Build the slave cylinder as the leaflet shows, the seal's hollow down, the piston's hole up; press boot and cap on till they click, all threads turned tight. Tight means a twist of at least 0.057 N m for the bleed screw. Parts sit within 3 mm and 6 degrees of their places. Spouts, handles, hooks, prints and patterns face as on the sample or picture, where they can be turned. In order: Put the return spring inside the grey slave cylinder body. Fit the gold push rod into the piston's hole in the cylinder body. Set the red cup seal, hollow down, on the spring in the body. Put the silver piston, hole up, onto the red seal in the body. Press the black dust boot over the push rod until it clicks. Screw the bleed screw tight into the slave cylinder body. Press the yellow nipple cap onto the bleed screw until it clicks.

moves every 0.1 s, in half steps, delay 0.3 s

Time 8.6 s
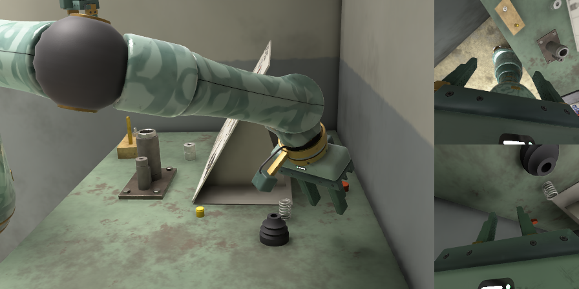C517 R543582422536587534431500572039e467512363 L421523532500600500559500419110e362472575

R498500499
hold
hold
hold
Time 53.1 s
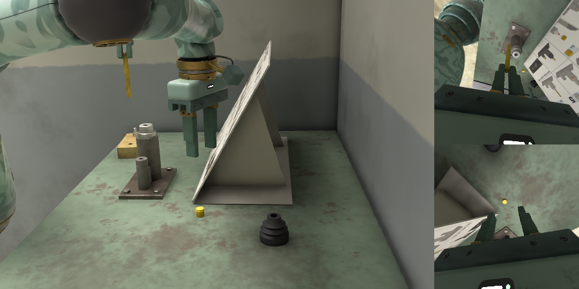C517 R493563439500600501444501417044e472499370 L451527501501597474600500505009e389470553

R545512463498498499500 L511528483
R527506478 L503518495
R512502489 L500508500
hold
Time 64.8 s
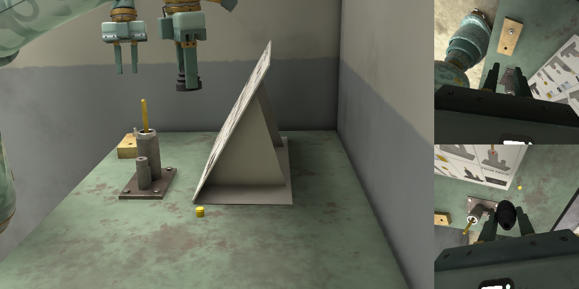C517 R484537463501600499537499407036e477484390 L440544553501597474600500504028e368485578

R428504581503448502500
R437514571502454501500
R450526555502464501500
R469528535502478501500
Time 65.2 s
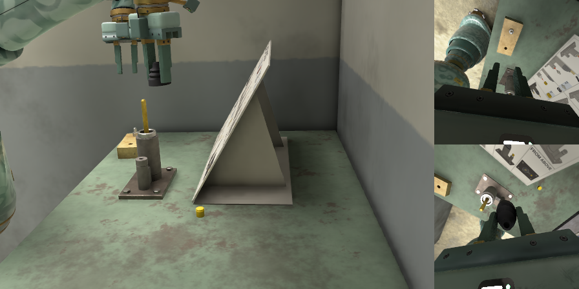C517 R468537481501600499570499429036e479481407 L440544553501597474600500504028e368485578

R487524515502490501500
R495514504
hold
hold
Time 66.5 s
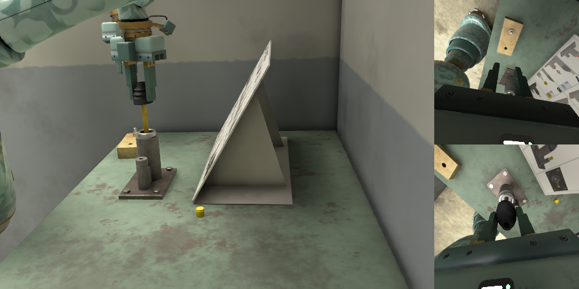C517 R459550491500600500584500446036e481486422 L440544553501597474600500504028e368485578

R499536497
R499542497
R503536499
R500518500502500501490
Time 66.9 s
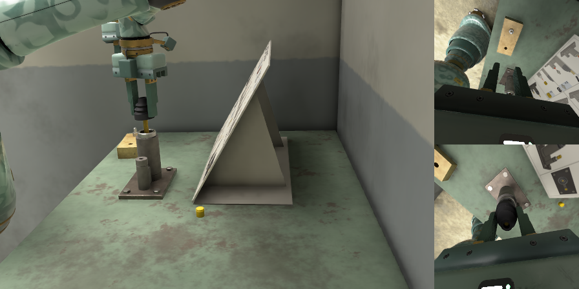C517 R459558491501600501585500447038e482490423 L440544553501597474600500504028e368485578

R497514498500500500490
R498516499500500500490
R498524499500500500490
R498532499499500502490
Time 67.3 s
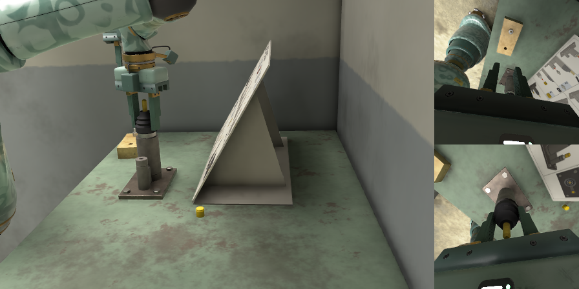C517 R459565491500600500585500447044e483494424 L440544553501597474600500504028e368485578

R498522499
hold
hold
hold
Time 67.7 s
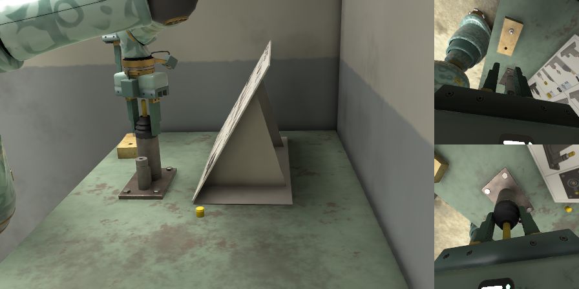C517 R459568491500600501584500446046e483495424 L440544553501597474600500504028e368485578

R498510499
R498506499
R498504499
R498504499499500502515
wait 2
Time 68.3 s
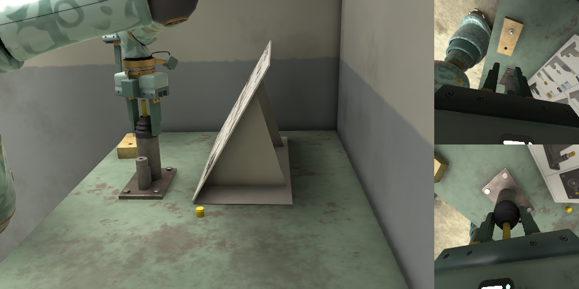C517 R459568491500600500584500447047e483495424 L440544553501597474600500504028e368485578

hold
hold
R498490499
R498476499 L500504500
R500456500 L498508499503500499500
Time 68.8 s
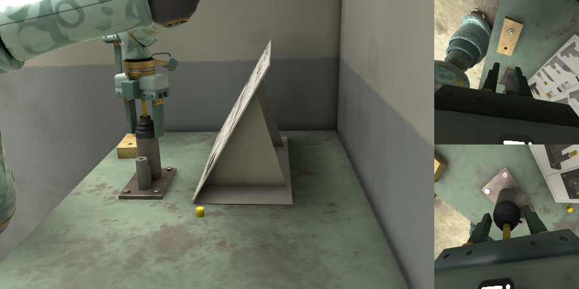C517 R459568491500600500585500447062e483496425 L440544553501597474600500504028e368485578

R499438497 L498510499504500501503
R492424490500506500500 L499512502504500501500
R484422477500514500500 L499516502507500500500
R472438449500530500500 L499522502508500498500
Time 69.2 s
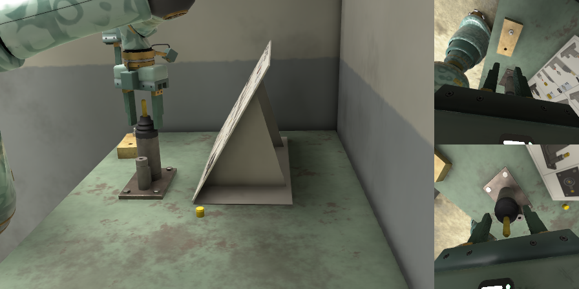C517 R459562491500600500584500447062e483493424 L440545553501597475600500504028e368485578

R465458423500548500500 L500526500510500500500
R478470412500558500500 L500530500510500500500
R498474414498562499500 L499532502512500501500
R521480423497564501500 L499536502513500502500
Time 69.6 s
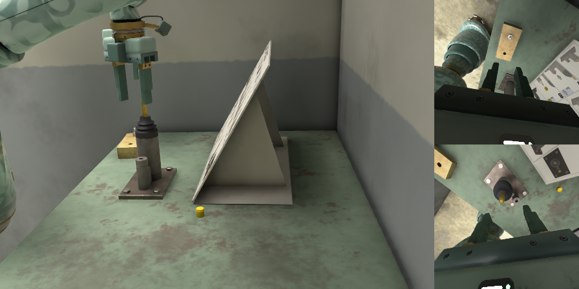C517 R455548483500600501575500434062e481485417 L440549554501598480600499504031e369486578

R539488429499566502500e486510411 L499540502513500502500
R552498431499564502500e482516413 L499542502514500500500
R558504433498564499500 L498542503514500500500
R562512434498564499500 L499540502510500500500
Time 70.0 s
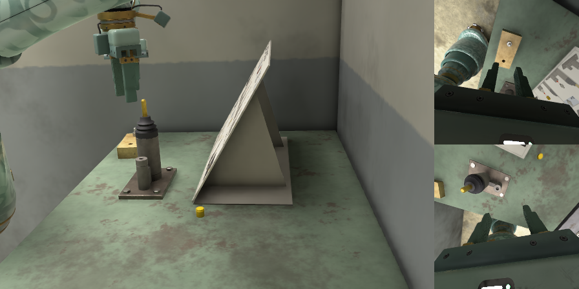C517 R456542466500600501539500408062e480485400 L440556554500599489600500504031e371487577

R563520432498564499500 L499540502507500500500
R562530431498564499500 L500538500506500499500
R560538430498564499500 L500534500
R557542427498564499500 L500530500
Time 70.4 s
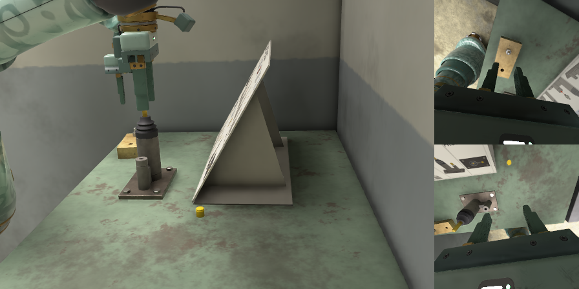C517 R468544452500600501493501400062e476490382 L440565555500600497600500505031e373490577

R552544427498564499500 L497526501502500501500
R551546426498564499500 L498522499
R548546426498562499500 L500518500
R542540434498554499500 L498516499
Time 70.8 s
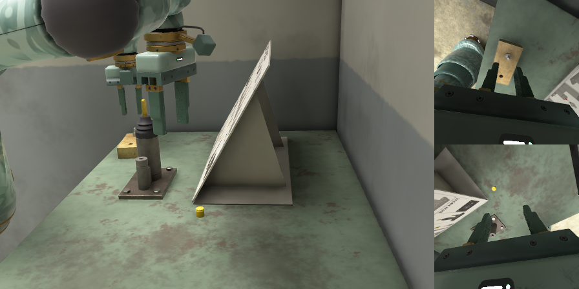C517 R481552437500600501449500414062e470500367 L440573555500600499600500505031e375493577

R534532446498544499500 L498512499
R523522463498532499500 L500508500
R514514476498520499500
R505506489
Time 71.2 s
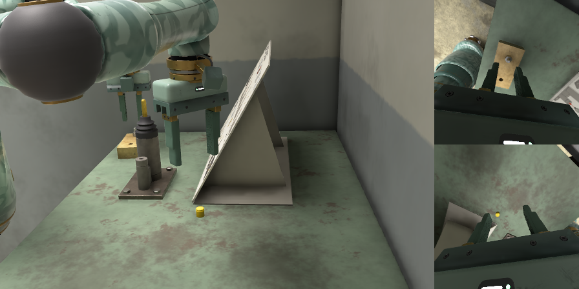C517 R490560423499600501418500443062e462508357 L440577555500600500600500505031e376496577

L497500501
R500500500500500500500
hold
L500500500500504500500
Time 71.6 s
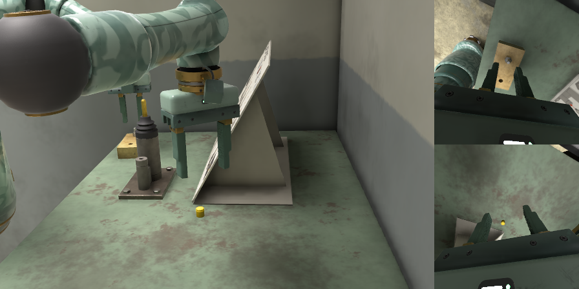C517 R493563419500600500412500453062e459510355 L440577555500600500600500504031e377496577

L502506501500518500500
R498498499 L501512506500536500500
L502524508500544500500
L503530507500540500500
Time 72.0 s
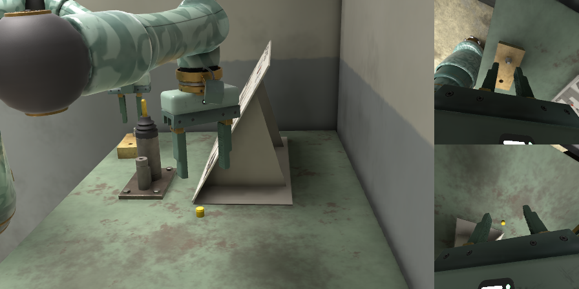C517 R493563419500600500412500453062e459510355 L440578555500600500600500502031e376496577

L501534503500526500500
L499530502500512500500
L500522500
L500514500501500498479
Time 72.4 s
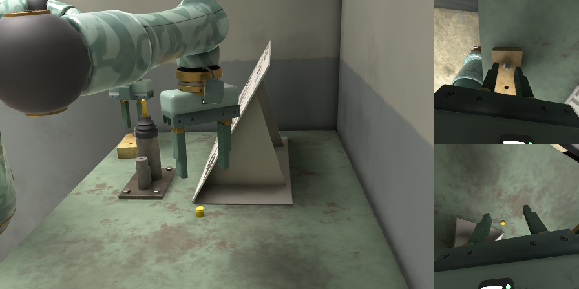C517 R493563419500600500412500453062e459510355 L440583557500600500597500474031e377502577

hold
hold
L498500499
hold
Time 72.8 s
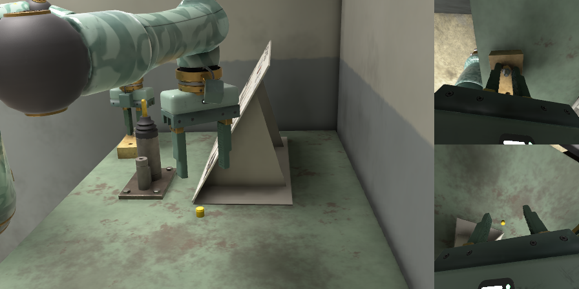C517 R493563419500600500412500453062e459510355 L441588557500600500596500471014e377505577

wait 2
L500490500
L500476500
L500452500
L498430499
L499408497499504502500
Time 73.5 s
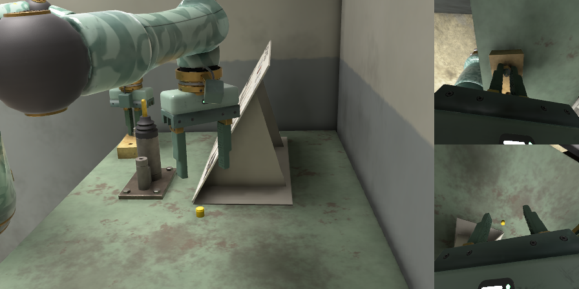C517 R493563419500600500412500453062e459510355 L440587557500600501596500471014e377505578

L501396496499506502500
L501390491500508500500
L503390485500510500500
L504392476499518502500
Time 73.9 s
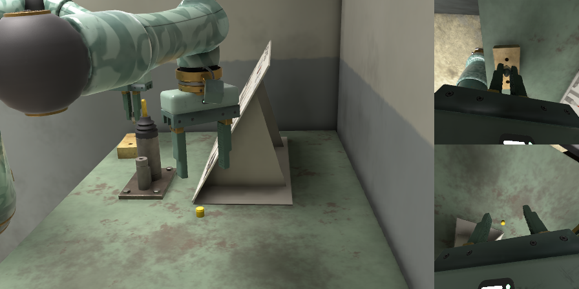C517 R493563419500600500412500453062e459510355 L440573556500600500595500470014e375497578

L508400464499526502500
L512426443500542500500
L516454424500556500500
L519478416500564500500
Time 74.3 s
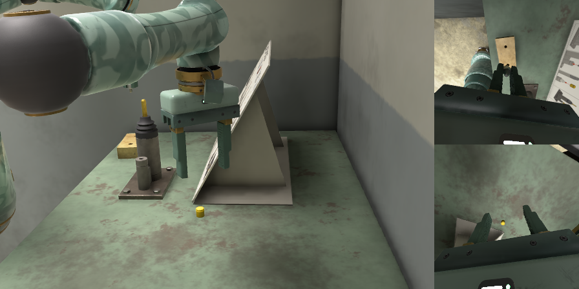C517 R493563419500600500412500453062e459510355 L441550553500600500592500462014e373485575

L518494413500566500500
L518500413500566500500
L518500413498564499500
L518500413498564499500
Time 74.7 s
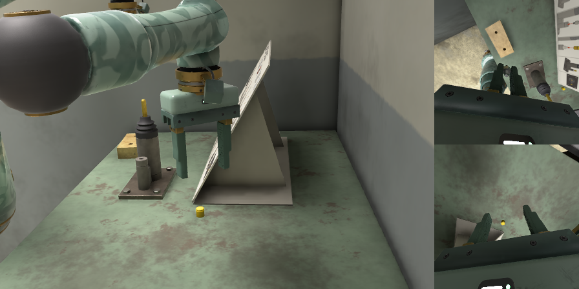C517 R493563419500600500412500453062e459510355 L444539539500600500572500431014e379480569

L517500412500566500500
L518498413500566500500
L518500413498564499500
L518500413498564499500
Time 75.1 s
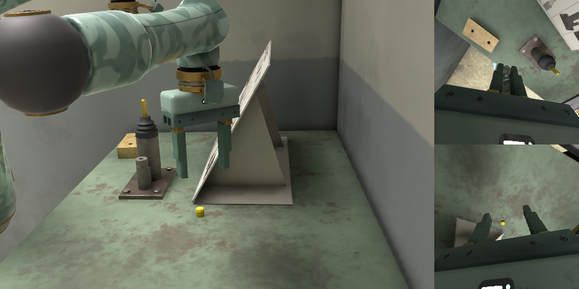C517 R493563419500600500412500453062e459510355 L448539521500600500532500405014e389483562

L517500412500566500500
L517498412500566500500
L517504415498564499500
L516530419498560499500
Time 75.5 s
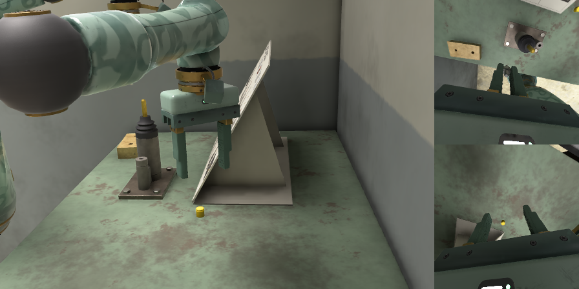C517 R493563419500600500412500453062e459510355 L452539502500600500484500401014e399487551

L514558430498552499500
L509582448498538499500
L505596467499524497500
L501594484501512498500
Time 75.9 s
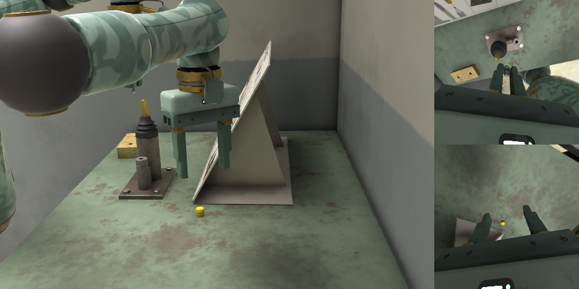C517 R493563419500600500412500453062e459510355 L456542484500600500441500419014e408493537

L500580493500506500500
L501556498
L500534500
L497514501
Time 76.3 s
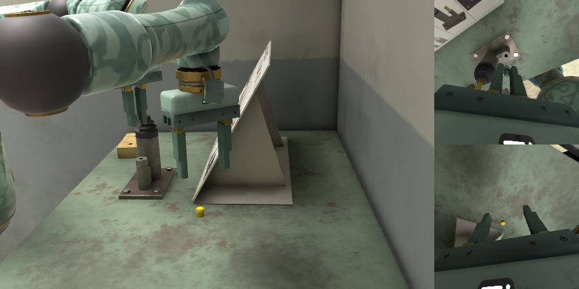C517 R493563419500600500412500453062e459510355 L458560476500600500425500433014e412507531

L497504501
hold
hold
L501504503
